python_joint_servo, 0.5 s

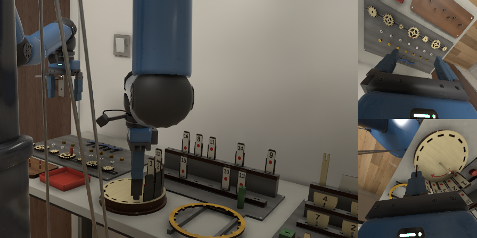R joints -29 -21 113 0 -92 89, 276 -106 109, 0 0 -100, 86 51 0, 3. L joints 9 23 84 0 -107 -9, 565 296 224, 0 0 -100, 0 100 0, 94. Torso joints 845. Base. Camera -555 -462 455, 93 29 -22, 31 -95 6
right.servo_j([-0.510, -0.365, 1.973, 0.001, -1.608, 1.552])
right.gripper.move(0.003)
left.servo_j([0.165, 0.405, 1.461, 0.000, -1.866, -0.165])
left.gripper.move(0.094)
torso.move(0.845)
base.move(0.000, 0.000, 0.000)

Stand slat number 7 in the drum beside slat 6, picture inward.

right.servo_j([-0.507, -0.366, 1.958, 0.002, -1.587, 1.548])
right.gripper.move(0.000)
